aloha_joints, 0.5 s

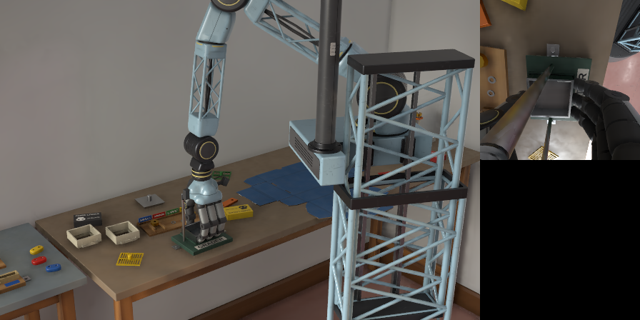R joints -65 53 6 121 -41 7 -96, 237 486 45, 0 1 -100, -90 -43 0, 74, tips 0 -68 175, 30 30 179, 0 30 179, -30 30 180. Torso joints 630. Base. Camera -1707 788 1078, 90 -20 -38, -21 -98 0
[-1.130, 0.928, 0.103, 2.114, -0.711, 0.126, -1.684, 0.49, 0.000, -0.068, 0.175, 0.030, 0.030, 0.179, 0.000, 0.030, 0.179, -0.030, 0.030, 0.180, 0.630, 0.000, 0.000, 0.000]

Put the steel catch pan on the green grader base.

[-1.132, 0.929, 0.100, 2.114, -0.712, 0.123, -1.684, 0.65, 0.000, -0.084, 0.172, 0.030, 0.039, 0.179, 0.000, 0.039, 0.179, -0.030, 0.039, 0.179, 0.630, 0.000, 0.000, 0.000]
